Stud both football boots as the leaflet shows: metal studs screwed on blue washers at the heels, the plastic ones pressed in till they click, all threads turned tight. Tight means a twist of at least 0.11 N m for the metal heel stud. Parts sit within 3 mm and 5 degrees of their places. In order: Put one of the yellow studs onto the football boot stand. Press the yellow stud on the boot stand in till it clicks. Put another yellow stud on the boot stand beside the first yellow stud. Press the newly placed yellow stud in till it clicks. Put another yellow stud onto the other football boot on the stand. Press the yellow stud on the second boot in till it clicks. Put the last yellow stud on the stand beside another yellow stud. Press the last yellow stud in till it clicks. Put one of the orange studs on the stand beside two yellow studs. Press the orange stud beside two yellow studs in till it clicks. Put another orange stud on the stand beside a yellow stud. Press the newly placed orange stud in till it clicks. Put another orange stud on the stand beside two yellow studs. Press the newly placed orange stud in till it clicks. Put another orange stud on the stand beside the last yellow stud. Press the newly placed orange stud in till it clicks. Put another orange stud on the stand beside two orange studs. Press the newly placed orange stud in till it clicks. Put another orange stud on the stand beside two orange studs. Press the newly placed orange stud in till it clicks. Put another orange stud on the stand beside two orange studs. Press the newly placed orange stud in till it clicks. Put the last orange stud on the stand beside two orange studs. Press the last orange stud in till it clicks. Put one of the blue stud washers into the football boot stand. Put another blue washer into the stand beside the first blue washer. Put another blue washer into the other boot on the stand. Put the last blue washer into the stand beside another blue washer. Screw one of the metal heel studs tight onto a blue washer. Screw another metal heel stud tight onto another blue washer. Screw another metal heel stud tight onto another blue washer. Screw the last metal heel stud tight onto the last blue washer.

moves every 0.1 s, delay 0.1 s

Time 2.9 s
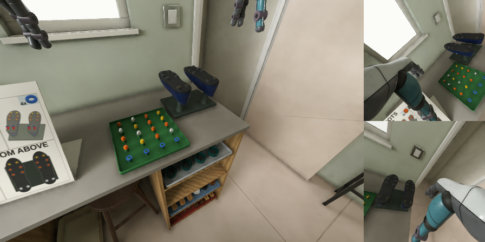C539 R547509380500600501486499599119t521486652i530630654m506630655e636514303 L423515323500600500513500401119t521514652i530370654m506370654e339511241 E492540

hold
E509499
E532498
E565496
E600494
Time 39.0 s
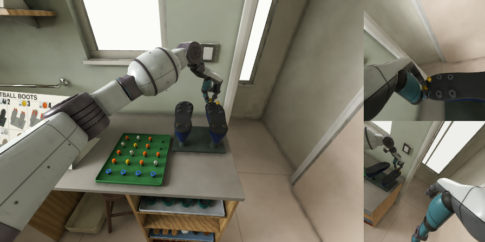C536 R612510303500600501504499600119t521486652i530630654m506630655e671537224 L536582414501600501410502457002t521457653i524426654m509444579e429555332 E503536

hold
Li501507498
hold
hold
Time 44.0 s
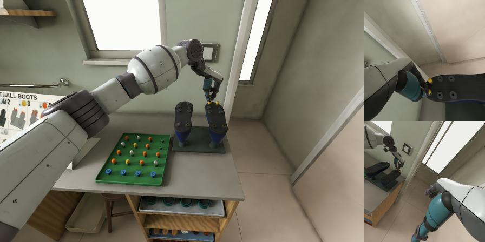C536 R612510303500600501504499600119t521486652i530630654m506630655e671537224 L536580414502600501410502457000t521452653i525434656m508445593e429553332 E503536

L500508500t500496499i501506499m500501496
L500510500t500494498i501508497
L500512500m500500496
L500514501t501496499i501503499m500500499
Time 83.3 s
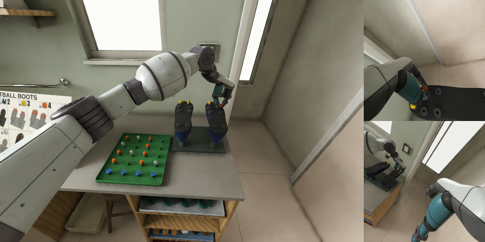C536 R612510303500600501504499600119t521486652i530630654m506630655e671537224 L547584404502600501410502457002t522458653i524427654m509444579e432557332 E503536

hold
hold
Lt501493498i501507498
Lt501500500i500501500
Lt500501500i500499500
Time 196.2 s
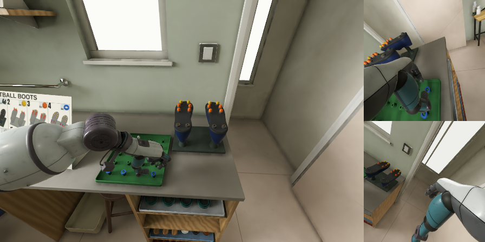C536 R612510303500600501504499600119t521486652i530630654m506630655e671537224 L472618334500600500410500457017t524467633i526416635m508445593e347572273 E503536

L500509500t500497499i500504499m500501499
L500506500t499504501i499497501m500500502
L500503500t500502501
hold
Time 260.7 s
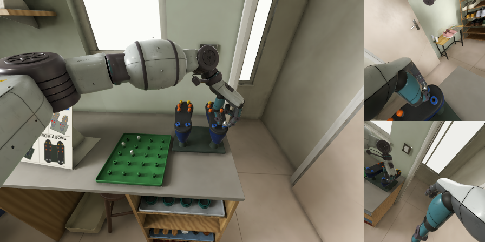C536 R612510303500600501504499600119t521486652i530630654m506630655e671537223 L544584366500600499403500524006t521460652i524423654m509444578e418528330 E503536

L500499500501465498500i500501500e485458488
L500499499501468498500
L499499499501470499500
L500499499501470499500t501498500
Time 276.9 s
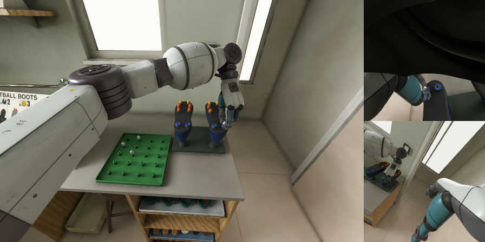C536 R612510303500600501504499600119t521486652i530630654m506630655e671537224 L544584365501600498479502598008t524461653i524423654m509444579e451536334 E503536

L500500500500497500500i500501500
L500500500500485500500t500499500
L500500501500470500500e466502500
L499500501500456500500
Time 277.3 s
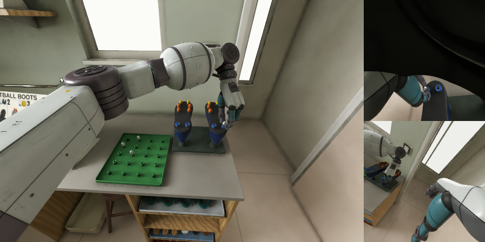C536 R612510303500600501504499600119t521486652i530630654m506630655e671537224 L544584365500600498470502595008t524462652i524424654m509444579e448537334 E503536

L498500501501447499500e438496496
L498500501501446498500
L499498501500448498500e442484489
L499498500500453497500e452476488
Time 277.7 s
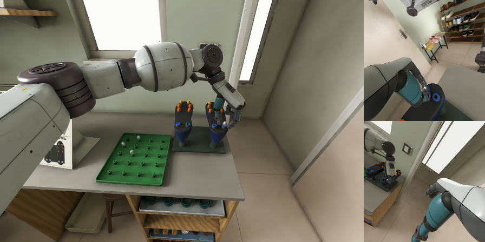C536 R612510303500600501504499600119t521486652i530630654m506630655e671537223 L544584366500600500412500547008t524461652i524423654m509444579e427535332 E503536

L500499500501458497500
L499500500501462498500t500501500i500499500m500501502e474465488
L499499500501465498500t499501500m500500502
L500499499501467498500m500500502
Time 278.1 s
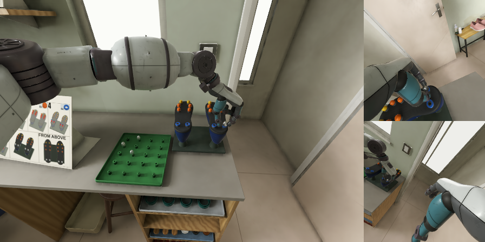C536 R612510303500600501504499600119t521486652i530630654m506630655e671537224 L544584366500600500400500496008t524462653i524423654m509444579e412523328 E503536

L500499499501469499500m500500502e499456489
L500499500501469499500m500500502
L500499500501469499500m500500502e506477495
L500500499500468500500t500499500m500501502e504502502
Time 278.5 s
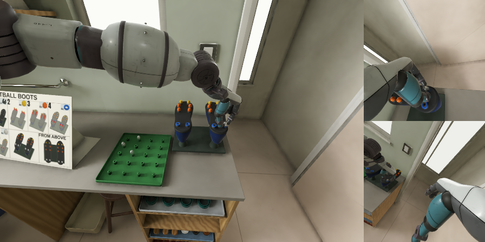C536 R612510303500600501504499600119t521486652i530630654m506630655e671537224 L543584366502600501415502447010t522463653i524422654m509444582e411506324 E503536

L500500499501468500500e505521508
L500501500501465500500e511528511
L500501500501458500500
L500500499501451501500
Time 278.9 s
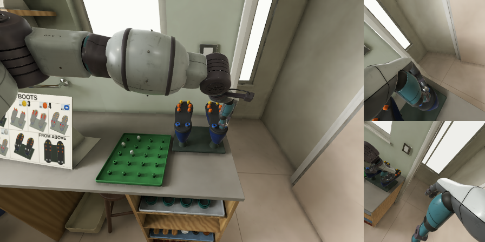C536 R612510303500600501504499600119t521486652i530630654m506630655e671537224 L543584366502600501450502414009t522463653i524422654m509445584e414511326 E503536

L501498498501446502500
L502499498501443502500t501499500e560490507
L502500498501442502500
L501500498500442502500e565497503
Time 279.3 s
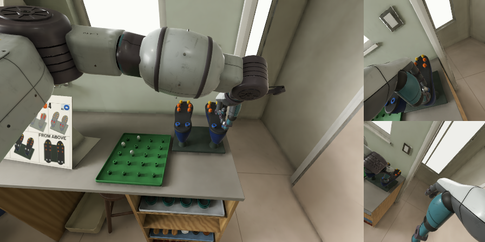C536 R612510303500600501504499600119t521486652i530630654m506630655e671537224 L543584366502600501514501401009t522463653i524422654m509445584e431510330 E503536

L501501498500442502500e566482495
L501499498500443503500m500500501e562485493
L501498498500451503500
L501499499499462502500m500500501
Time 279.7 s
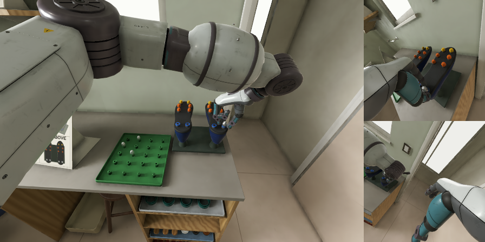C536 R612510303500600500504499600119t521486652i530630654m506630655e671537224 L543584365501600501583500444009t523463653i524422654m509445584e456507329 E503536

L499501500499478501500t499500500i499499500m500500503e518508500
L500501500500491501500t499501500
Li499498500m499499504
Lm499500503
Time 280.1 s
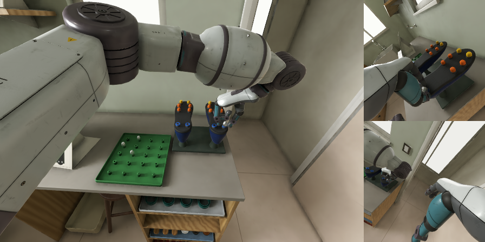C536 R612510303500600501504499600119t521486652i530630654m506630655e671537224 L543584365499600501597501477009t522463653i523421654m509446587e464510329 E503536

Lm500500503
Lm500500503
hold
Lm500500502
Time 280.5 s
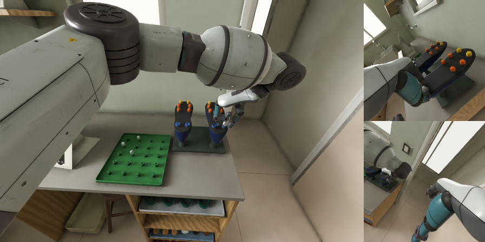C536 R612510303500600501504499600119t521486652i530630654m506630655e671537224 L543584365499600501597502477010t522463653i523420654m509445591e464510329 E503536

Lt499500500
L500499500500499500500t499496500i500503500
L499499500500498500500
L499500500500498500500i500503500
Lt500501500i500503500
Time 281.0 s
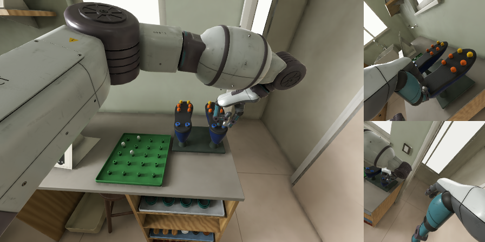C536 R612510303500600501504499600119t521486652i530630654m506630655e671537224 L543584365499600501598502478007t521461653i523422654m509446593e464510329 E503536

Li500503500
L500500500500502500500t500501500i500504500
L500500501500514500500i500504500e495486497
L500500501500528500500i500499500
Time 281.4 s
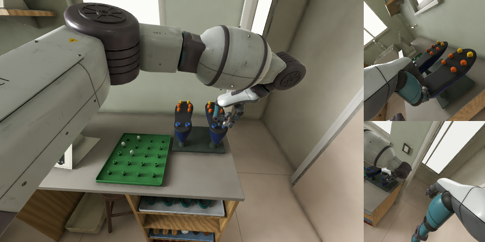C536 R612510303500600501504499600119t521486652i530630654m506630655e671537224 L543584365499600501598502478006t521462653i524425655m509446593e464510329 E503536

L499499501500543500500t501492498i501506498m500500499e471478497
L499499501500553500500t502484496i503515495m500501496
L499498501500557500500t502479493i504521492e447486498
L499499502500558499500i503519493m500500496e440493498
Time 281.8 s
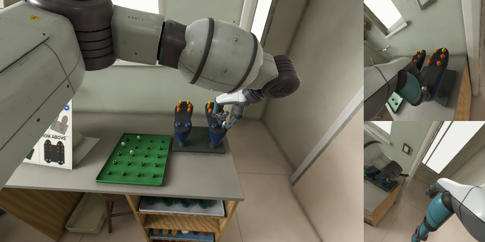C536 R612510303500600501504499600119t521486652i530630654m506630655e671537224 L543585365498600501563502423004t521460653i525426655m509446590e454502328 E503536

L499499502500559498500t502480494i502519493m500500496e434500497
L499498502500558498500t504480494m500500496e435507496
L499499502500554498500i503517494m500500496e439512495
L499499502500551498500
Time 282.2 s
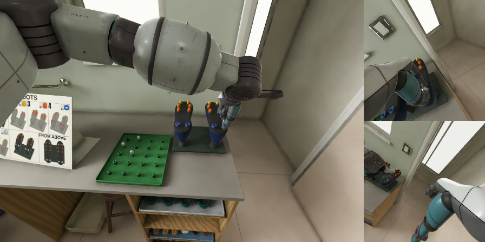C536 R612510303500600501504499600119t521486652i530630654m506630655e671537224 L543585366498600502495501400003t520460653i524428654m509446586e430501327 E503536

L499499502500546498500m500500496e456517495
L499499503499540498500
L499500502499536499500t504479493m500499497
L500500502499535499500e484518500
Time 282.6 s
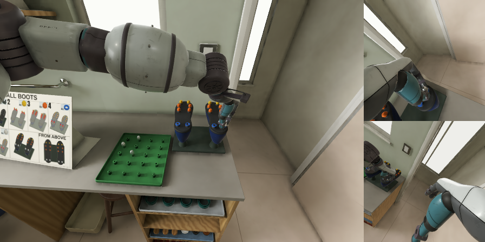C536 R612510303500600501504499600119t521486652i530630654m506630655e671537224 L543584366500600502435501424003t521460653i524428654m509446581e414507325 E503536

L500500502499534498500
L500500502499532498500m500499499e495523504
L500500502498531499500
L500500502499533500500e505532508
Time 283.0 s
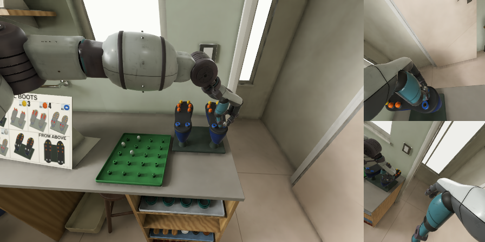C536 R612510303500600501504499600119t521486652i530630654m506630655e671538224 L544584366501600502405502469003t522460653i524428654m509444579e409515326 E503536

L501500501499535500500
L501500501499536500500
L501500501498539500500e529532511
L501501500498544501500
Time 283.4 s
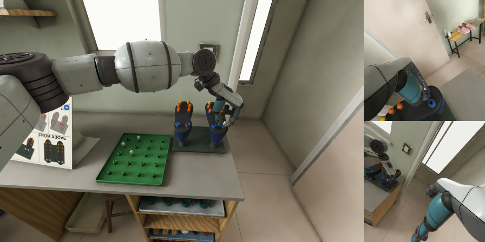C536 R612510303500600501504499600119t521486652i530630654m506630655e671537224 L544584366502600501402502519003t522459653i524428654m509444579e413529329 E503536

L501500500499549501500e551519511
L501500500499554501500
L501500499499555501500e566504507
L501500499499549502500
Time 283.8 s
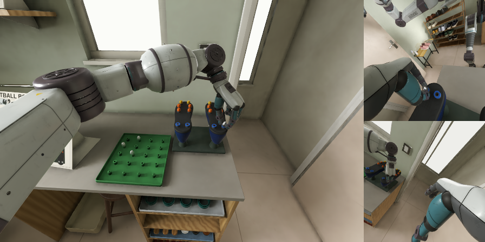C536 R612510303500600501505499600119t521486652i530630654m506630655e671537224 L544585365503600499438502579003t522459652i524427655m509444579e432538333 E503536

L501500499500537502500e547494501
L501500499500521502500
hold
hold
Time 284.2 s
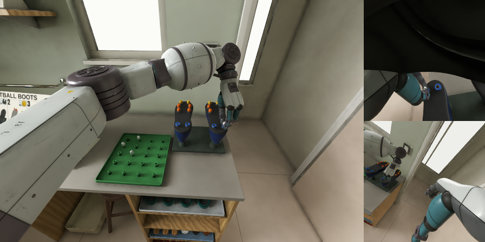C536 R612510303500600501504499600119t521486652i530630654m506630655e671537224 L544584365502600499478502598003t522459653i524427655m509444579e449537334 E503536

hold
Lt502488497i502511496
Lt500497499i500503499
Lt500501500i500499500
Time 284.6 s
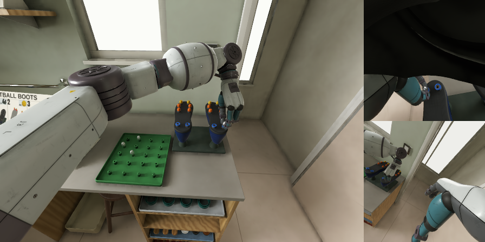C536 R612510303500600501504499600119t521486652i530630654m506630655e671537224 L544584365501600498478502598004t522459653i525427654m509444579e450537334 E503536

hold
Li500499500
Lt500500499i500499500
Lt500502500i499497500
Lt500502500
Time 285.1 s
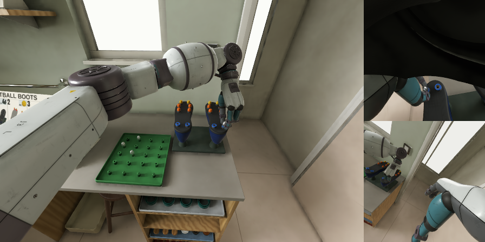C536 R612510303500600501504499600119t521486652i530630654m506630655e671537224 L544584365501600499478502598007t522461653i524425655m509444579e451537334 E503536

hold
Li500498500m500500502
L500500500500497500500m500502505
L500500501500485500500i500498500m500501509
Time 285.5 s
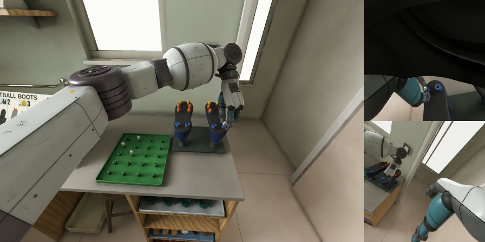C536 R612510303500600501504499600119t521486652i530630654m506630655e671537224 L544584365500600499478502598010t522463653i524422655m509444580e451537334 E503536

L499500501500470500500m500500506e465502500
L498500501500456500500m500499505
L498499502500448499500e438497495
L498499502500446498500m500500503
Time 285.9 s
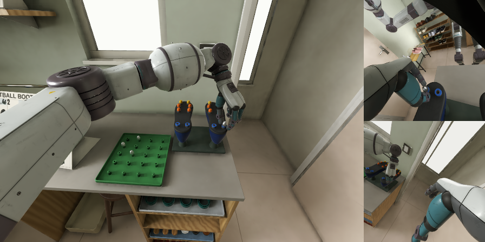C536 R612510303500600501504499600119t521486652i530630654m506630655e671537224 L544585365499600499436500577010t522463653i524421655m509445588e439537334 E503536

L499499501501448498500m500500503e442482489
L500499500501453498500
L500498500501458497500m500500502e462472488
L499499500501461497500m500501502
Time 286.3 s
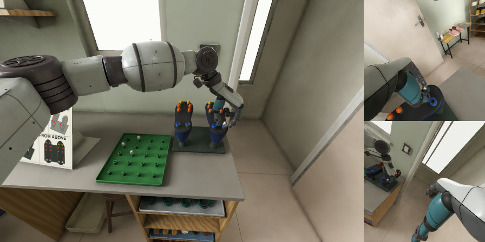C536 R612510303500600501504499600119t521486652i530630654m506630655e671537223 L544585366499600500403500523011t522463653i524421655m509445591e417531330 E503536

L499499500501464498500e483461489
Re501499500 L499499500501467498500
L499499500501469499500
L499498500501470499500
